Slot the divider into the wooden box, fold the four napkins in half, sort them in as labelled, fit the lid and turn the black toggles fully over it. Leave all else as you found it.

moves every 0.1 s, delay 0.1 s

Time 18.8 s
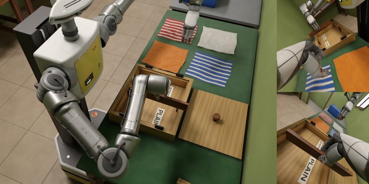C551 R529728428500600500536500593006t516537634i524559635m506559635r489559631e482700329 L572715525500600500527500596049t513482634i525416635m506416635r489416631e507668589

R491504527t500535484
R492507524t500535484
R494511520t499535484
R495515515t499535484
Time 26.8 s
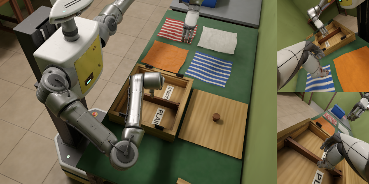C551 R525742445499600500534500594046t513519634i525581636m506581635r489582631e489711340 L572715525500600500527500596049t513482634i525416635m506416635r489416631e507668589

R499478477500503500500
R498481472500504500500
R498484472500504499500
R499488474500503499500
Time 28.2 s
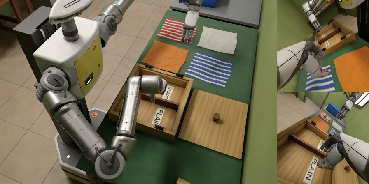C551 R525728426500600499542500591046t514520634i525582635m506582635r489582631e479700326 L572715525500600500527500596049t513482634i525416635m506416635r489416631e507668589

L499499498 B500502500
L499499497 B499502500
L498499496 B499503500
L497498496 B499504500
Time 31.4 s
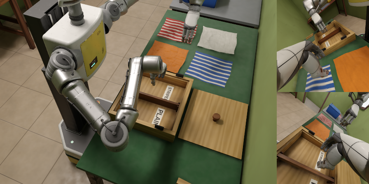C551 R527728455500600499542500591046t514520634i525582635m506582635r489582631e481700355 L573715525500600500527500596049t513482634i525416635m506416635r489416631e524680610

L498499484 B495515500
L498499484 B495515500
L497499484 B495515500
L497498484 B495515500
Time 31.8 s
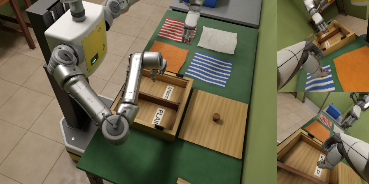C551 R527728462500600499542500591046t514520634i525582635m506582635r489582631e481700362 L573715525500600500527500596049t513482634i525416635m506416635r489416631e528683613

L498499484 B495515500
L497499483 B495516500
L497499483 B495516500
L498499483 B495516499
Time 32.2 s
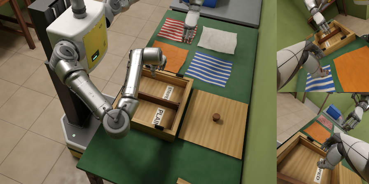C551 R528728469500600499542500591046t514520634i525582635m506582635r489582631e482700369 L573715525500600500527500596049t513482634i525416635m506416635r489416631e533685616

L498499483 B494516500
L497499482 B494517500
L497498483 B495517500
L498499482 B495517500
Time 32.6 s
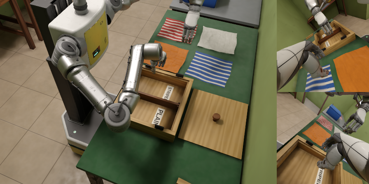C551 R528728476500600499542500591046t514520634i525582635m506582635r489582631e482700377 L573715525500600500527500596049t513482634i525416635m506416635r489416631e537687619

L499500482 B494516500
L497499482 B494516500
L496497482 B495517500
L497499482 B495517500
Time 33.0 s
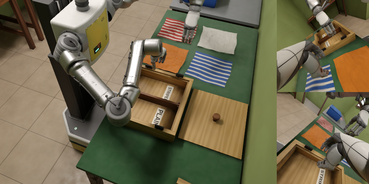C551 R529728484500600499542500591046t514520634i525582635m506582635r489582631e482700384 L573715525500600500527500596049t513482634i525416635m506416635r489416631e542689621

L498500483 B494517499
L498499482 B494517499
L497498482 B494517500
L497499482e509499485 B494517500
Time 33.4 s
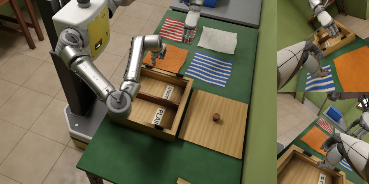C551 R529728491500600499542500591046t514520634i525582635m506582635r489582631e483700392 L573715525500600500528500596049t513482634i525416635m506416635r489416631e547691623

L497499482e508500486 B495517500
L497499482 B495517500
L498499482 B494517500
L498499482 B494517500
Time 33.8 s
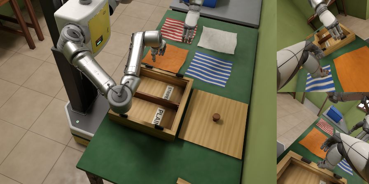C551 R530728499500600499542500591046t514520634i525582635m506582635r489582631e483700400 L573715525500600500528500596049t513482634i525416635m506416635r489416631e551691625

L497498483 B495517500
L497499483 B495517500
L498499483 B494516500
L498499483 B494516500
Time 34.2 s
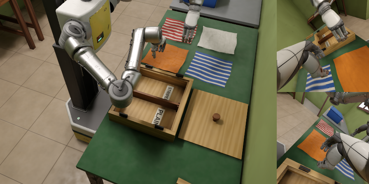C551 R530728507500600499542500591046t514520634i525582635m506582635r489582631e484700407 L573715526500600500528500596049t513482634i525416635m506416635r489416631e554692626

L497499483 B495516500
L497499483 B495516500
L498499483 B495516500
L498499483 B495516499
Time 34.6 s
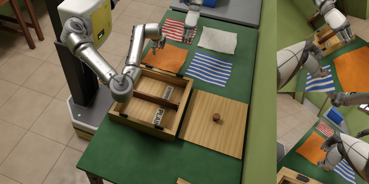C551 R531728514500600499542500591046t514520634i525582635m506582635r489582631e484700415 L573715526500600500528500596049t513482634i525416635m506416635r489416631e557692627

L497499484 B495516499
L497499484 B494515500
L498499485 B495515500
L497499485 B495515500
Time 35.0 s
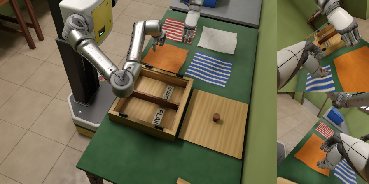C551 R531728521500600499542500591046t514520634i525582635m506582635r489582631e485700422 L573715525500600500528500596049t513482634i525416635m506416635r489416631e560693628

L498499485 B495515500
L498499485 B495514500
L498499485 B495514500
L497499485 B495514500
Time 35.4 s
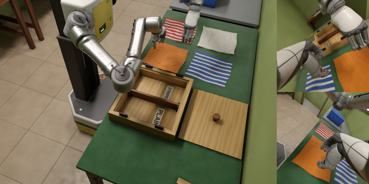C551 R532728528500600499542500591046t514520634i525582635m506582635r489582631e485700429 L573715526500600500528500596049t513482634i525416635m506416635r489416631e562693628

L498499487 B496514500
L498499487 B496513500
L498499486 B496513500
L498499487 B496513500
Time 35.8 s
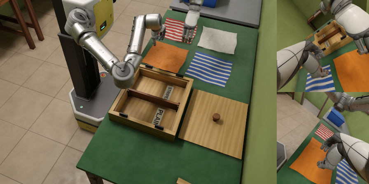C551 R532728534500600499542500591046t514520634i525582635m506582635r489582631e486700435 L573715526500600500528500596049t513482634i525416635m506416635r489416631e563693629

L498499488 B496513500
L498499488 B496512500
L498499488 B496511500
L498499489 B496511500
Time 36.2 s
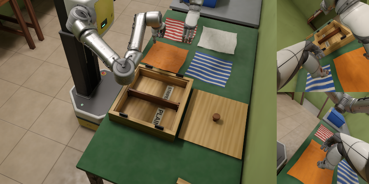C551 R532728540500600499542500591046t514520634i525582635m506582635r489582631e486700441 L573715526500600500528500596049t513482634i525416635m506416635r489416631e564693629

L497499489 B496511500
L498499489 B496511500
L499499490 B497510500
L498499490 B497510500
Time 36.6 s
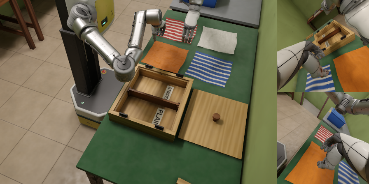C551 R533728545500600499542500591046t514520634i525582635m506582635r489582631e486700446 L573715526500600500528500596049t513482634i525416635m506416635r489416631e565693630

L498499490 B497509500
L498499491 B497509499
L498499492 B497509500
L498499492 B497508500
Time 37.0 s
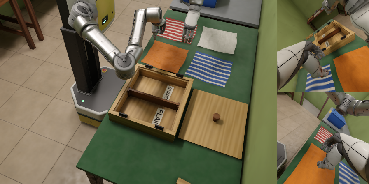C551 R533728549500600499542500591046t514520634i525582635m506582635r489582631e486700450 L573715526500600500528500596049t513482634i525416635m506416635r489416631e565692630

L499499493 B498507500
L498499493 B498507500
L498499493 B498507500
L498499494 B498507500
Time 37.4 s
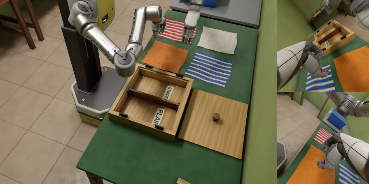C551 R533728552500600500542500591046t514520634i525582635m506582635r489582631e487700453 L573715526500600500528500596049t513482634i525416635m506416635r489416631e565692630

L499499495 B498506500
L499499496 B498505500
L499499496 B498505500
L498499495 B498505500
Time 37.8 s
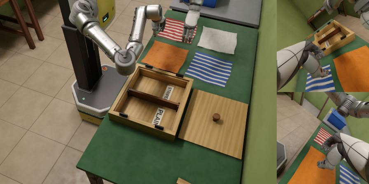C551 R533728555500600499542500591046t514520634i525582635m506582635r489582631e487700456 L573715526500600500528500596049t513482634i525416635m506416635r489416631e566692630

L498499496 B499504500
L499499497 B499503500
L499500497 B499503500
L499499498
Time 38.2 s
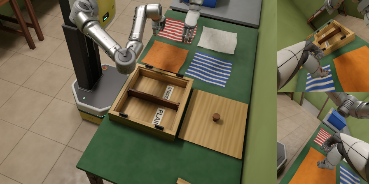C551 R533728557500600499542500591046t514520634i525582635m506582635r489582631e487700458 L573715526500600500528500596049t513482634i525416635m506416635r489416631e566692630

L499498499 B499502500
L499499499
B500501500
L499499500
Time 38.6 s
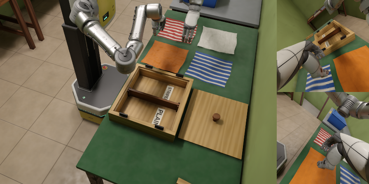C551 R533728558500600500542500591046t514520634i525582635m506582635r489582631e487700459 L573715526500600500528500596049t513482634i525416635m506416635r489416631e565692631

hold
hold
hold
R498500500 L498501502t500498500i500502500m500501500r500502500
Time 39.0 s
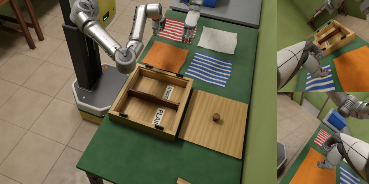C551 R534728558500600500542500591046t514520634i525582635m506582635r489582631e487700459 L573715526500600500528500596049t513482634i525416635m506416635r489416631e566692630

R498503499 L497505503500501500500t500496500
R498506497 L495510505500503500500t501488498i500507499m500503499
R497509495 L493515507500504500500t500499500i500501500m500499500
R496512494500501500500 L492521510500505500500t499503500m500501500
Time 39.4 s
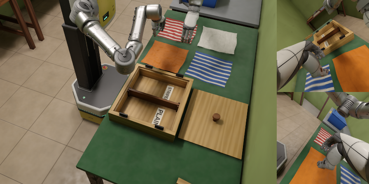C551 R533730557500600500542500591046t514520634i525582635m506582635r489582631e486701458 L572717527500600500530500595042t514477634i525419635m506418635r489417631e565693631

R496515493 L491525511500506500500t499506501m500500501
R496518493 L491527510500506500500
R496519493 L492528509500505500500
R497519494 L493529508500505500500
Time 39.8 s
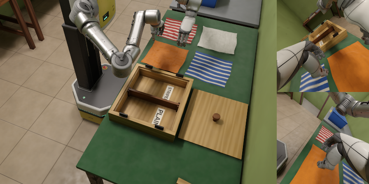C551 R532736554500600500543500590046t514520634i525582635m506582635r489582631e482706456 L569728531500600500537500593045t514480634i525419635m506418635r489417631e565700636

R497520495 L493529507501504500500
R498521497500501500500 L495529505501503500500
R498521498 L496529504500502500500
R498521499 L497530503
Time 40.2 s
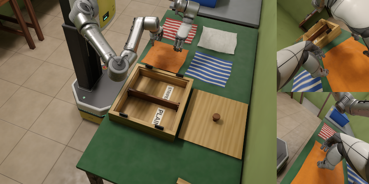C551 R531746552500600500544500590046t514520634i525582635m506582635r489582631e477712455 L566741533500600500543500590046t514480634i525419635m506418635r489417631e563708638

R499522500 L499529501
R499522501 L500529501
R499522501 L499528501
R499520500 L499524501
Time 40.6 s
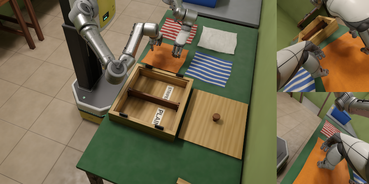C551 R531755552500600500544500590046t514520634i525582635m506582635r489582631e474718456 L566754534500600500544500590046t513480634i525419635m506418635r489417631e560715640

R499517500 L499519500
R499512501 L499512500
R499507500 L499507501
R499503500
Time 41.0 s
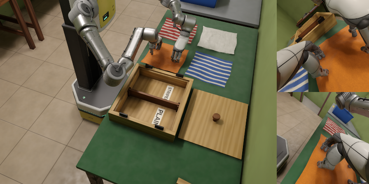C551 R531763551500600500544500590046t514520634i525582635m506582635r489582631e472723457 L566763534500600500544500590046t514480634i525419635m506418635r489417631e559720640

L499500501
hold
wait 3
R500499502 L499499501
hold
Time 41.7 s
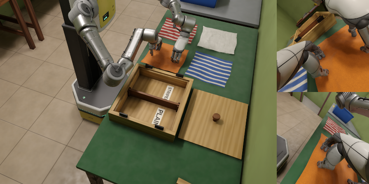C551 R531764551500600500544500590046t514520634i525582635m506582635r489582631e472723457 L566764534500600500544500590046t514480634i525419635m506418635r489417631e558720640

hold
L499499501
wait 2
R499501501 L499500501
L499501501
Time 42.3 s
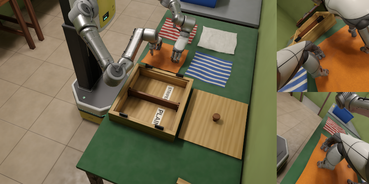C551 R531764552500600500544500590046t514520634i525582635m506582635r489582631e472723457 L566764534500600500544500590046t514480634i525419635m506418635r489417631e558720640

R499502500 L500502500
L500501500
R499501500
L499500501
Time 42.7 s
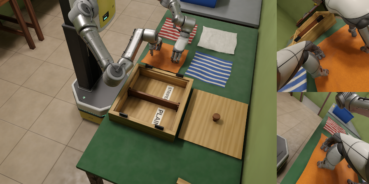C551 R531765552500600500544500590046t514520634i525582635m506582635r489582631e472724457 L566765534500600500544500590046t513480634i525419635m506418635r489417631e558721640

hold
Ri500499500
Rt500502500i500498500m500499500r500499500 Lt500498500i500501500m500502500r500502500
Rt501505500i500495500m500495500r500496500 Lt501495500i500505500m500505500r500505500
L499501500t501495500r500505500
Rt501504500i500495500m500495500r500496500 Lt501495500i500505500m500505500r500505500
Rt501504500i500494500m500496500r500496500 Lt501496500i500506500m500505500r500505500
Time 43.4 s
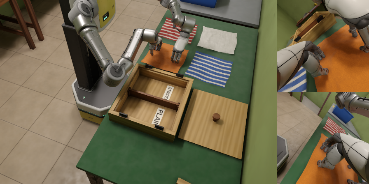C551 R531765552500600500544500590040t514523634i525581636m506578635r489579631e472724457 L566765534500600500544500590039t514476634i525420636m506422635r489422631e558721640

Ri500499499m500496500r500496500 Lt501496500m500505500r500505500
Rt501503500i500499499m500496500r500496500 Lt501496500i500502499m500505500r500505500
Rt501503500m500496500r500496500 Lt501496500i500501499m500505500r500505500
Ri499500500m500495500r500496500 Lt501496500m500505500r500505500
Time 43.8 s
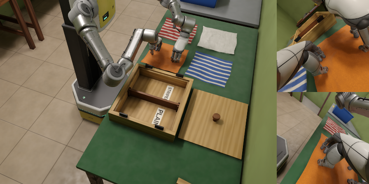C551 R531765552500600500544500590033t515527634i525581635m506573635r489574631e471724457 L566765534500600499543501590030t515472634i525421636m506428635r489428631e558721640

R499501501t501503500i500501500m500495500r500496500 L500501502t501496500i500501500m500505500r500505500
Rt501504500m500495500r500496500 Lt501496500i500499500m500506500r500505500
Rm500495500r500496500 Lt501497500i500499500m500501499r500505500
Rt501505500m500495500r500496500 Lt501497500m500500499r500505500
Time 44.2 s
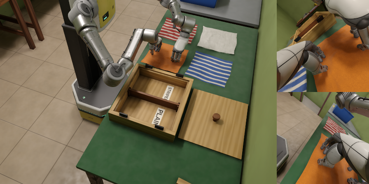C551 R531765552500600500544500590030t515529634i525581635m506568636r489568631e472724457 L566765534500600499544500590024t516467634i525422635m506431636r489435631e558721640

Rt501504500m500499499r500496500 Lt501497500r500505500
Rr500496500 Lt501497500r500505500
Rt501504500m500501500r500496500 Lt501497500i499500500r500505500
Rr500496500 Lt501496500r500505500
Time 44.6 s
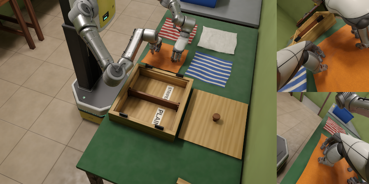C551 R531765552500600500544500590024t516534634i525582635m506566635r489563631e472724457 L566765534500600500544500590022t516464634i525420635m506431635r489441632e558721640

Rt501504500r500496500 Lr500506500
Rt501505500i500501500r500496500 Lt501495500i501500500
Rr500496500 Lt501494500i501500500
Rt501506500r500496500 Lt501494499
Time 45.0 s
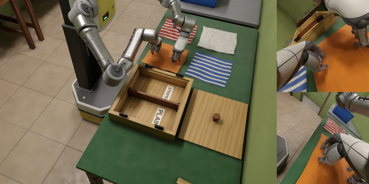C551 R531765552500600499544500590023t516535635i525582635m506567635r489558631e472724457 L566765535500600500544500590021t516463635i524420635m506431635r489448632e558721640

Rt501505499r500496500 Lt501492499
Rt501513496i499494500m500496499r500513500 Lt501492499
Rt503525490i499487498m500492497
Rt505537482i498480495m500489495 Lt501492499
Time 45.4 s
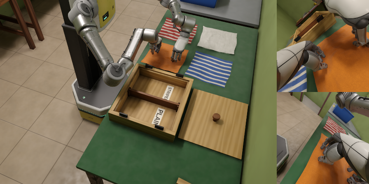C551 R531765552500600499544501590019t516538635i525581635m506566635r489557631e472724457 L566765535500600500544500590018t517459635i525420635m506431635r489449632e558720640

R499500500t504534479i498476493m500489495r500503500 L498501500t501492499r500498500
Rt502521487m500492497r500499500 L498501499t502481493i499508499m500504499r500483500
Rt495478510i501503502m500505504r500497500 Lt504467484i498518496m500510497
Rt496481510i501501502m500504505r500496500 Lt506459473i498526492m500514494
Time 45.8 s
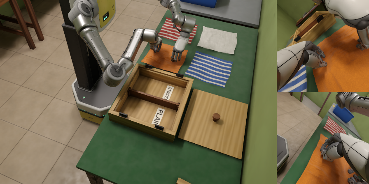C551 R531765552500600500544500590000t522564624i524571633m506554630r489568631e472724457 L566765535500600500544500590007t518450634i525421635m506432635r489443632e558721640

Rt497485508i501500501m500502504r500496500 Lt503471480r500497500
Rt499496503i500498501m500498501r500495500 Lt496518507i500498501m500495503r500504500
Rt500502501i500497500m500496500r500495500 Lt496517508i500501501m500495505r500506500
R499499500t500503500i500496500m500495500r500495500 Lt497515507i500502501m500497504r500506500
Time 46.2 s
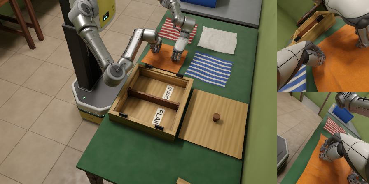C551 R531765552500600500544500590000t518547634i525570635m506557635r489562631e472724457 L566765534500600500544500590000t522435627i525427634m506443631r489433632e558721640

Ri500495500m500495500r500495500 Li500503500m500502501r500506500
Rr500495500 Li500504500m500504500r500506500
Ri500496500r500495500 Li500505500m500504500r500506500
Ri500495500r500495500 Lm500505500r500506500
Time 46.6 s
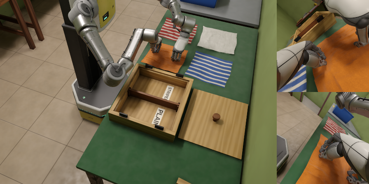C551 R531764552500600500544500590000t518548635i525565635m507555637r489556631e472724457 L566765534500600500544500590000t518450634i525429635m506441635r489441632e558721640

Ri500495500r500497500 Li500506500m500505500r500505499
Ri500495500 Li500506500m500506500
Ri500494500 Li500506500r500502500
Rt500501500i500494500 Li500506500m500501499
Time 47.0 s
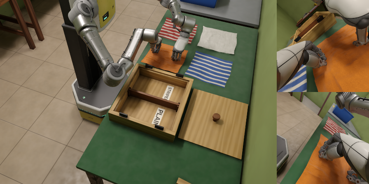C551 R531764552500600500544500590000t518547635i525560636m507554637r489551631e472724457 L566764534500600500544500590000t518451635i525434636m507444637r489448631e558721640

Ri500493499 Li500506500
Rt501512496i498492497m500495497 Li499507500
Rt504530487i496484493m499490495 Li499508499
Rt506545475i494476487m498486492 Li499509498
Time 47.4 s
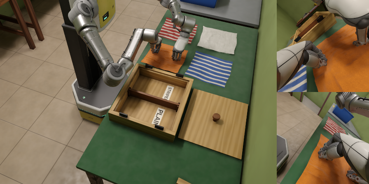C551 R531764552500600500544500590000t518546636i526555636m507553636r489551631e472724457 L566764534500600500544500590000t518452635i526440637m507444636r489449632e558721640

Rt507547471i493474485m498485491 Lt502485494i498512495m499506497
Rt506545471 Lt504467484i495520490m499511494
Rt506544472m498489493 Lt507454471i493528484m499515491
Rt506542473 Lt506456473i492527486m499513493
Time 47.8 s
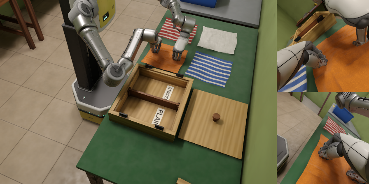C551 R531764551500600500544500590000t519552634i526557636m507547633r489551631e472724457 L566765534500600500543500590000t518450634i527443636m506447635r489449632e558721640

Rt506540474m499496498 Lt505461474i491527486m500507496
Rt505540474 Lt505463475i491529485m500502499
Rt505540474m500498499 Lt505463475
Rt505540474 Lt505463475
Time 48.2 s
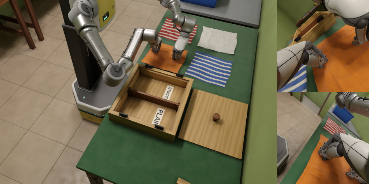C551 R531764552500600500544500590000t519554633i527559637m505541630r489551631e472724457 L566765535500600500543500590000t520444632i527441637m505458628r489449632e558721640

Rt505539474 Lt505463475
Rt505539474 Lt505463475
Rt505539474 Lt505463475
Rt505539474 Lt505463475
Rt505539474 Lt505463475
Rt505539474 Lt505463475
Rt505539474 Lt505463475
Rt505539474 Lt505463475
Rt505539474 Lt505463475
Rt505539474 Lt505463475
Rt505539474 Lt505463475
Rt505539474 Lt505463475
Rt505539474 Lt505463475
Rt505539474 Lt505463475
Rt505539474 Lt505463475
Rt505539474 Lt505463475
Rt505539474 Lt505463475
Rt505539474 Lt505463475
Rt505539474 Lt505463475
Rt505539474 Lt505463475
Rt505539474 Lt505463475
Rt505539474 Lt505463475
Rt505539474 Lt505463475
Rt505539474 Lt505463475
Rt505539474 Lt505463475
Rt505539474 Lt505463475
Rt505539474 Lt505463475
Rt505539474 Lt505463475
Rt505539474 Lt505463475
Rt505539474 Lt505463475
Rt505539474 Lt505463475
Rt505539474 Lt505463475
Rt505539474 Lt505463475
Rt505539474 Lt505463475
Rt505539474 Lt505463475
Rt505539474 Lt505463475
Rt505539474 Lt505463475
Rt505539474 Lt505463475
Rt505539474 Lt505463475
Rt505539474 Lt505463475
Rt505539474 Lt505463475
Rt505539474 Lt505463475
Rt505539474 Lt505463475
Rt505539474 Lt505463475
Rt505539474 Lt505463475
Rt505539474 Lt505463475
Rt505539474 Lt505463475
Rt505539474 Lt505463475
Rt505539474 Lt505463475
Rt505539474 Lt505463475
Rt505539474 Lt505463475
Rt505539474 Lt505463475
Rt505539474 Lt505463475
R499499500t505539474 L499498499t505463475
R499497499501500500500t505539474 L499496498499500500500t505463475
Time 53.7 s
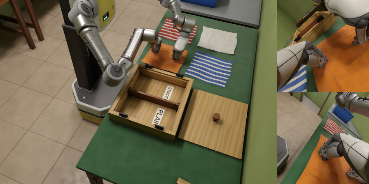C551 R531764551500600500544500590000t519555633i527559637m505540629r489551631e472724457 L566764535500600500544500590000t520443632i528441637m505458628r489449632e558721640

R499495498t505539474 L499494498t505464475
R498494499501500499500t505539474 L498494499499500501500t505464475
R499496500501500499500t505539474 Lt505464475
Rt505539474 Lt498510503i497505499m501487507r500496500
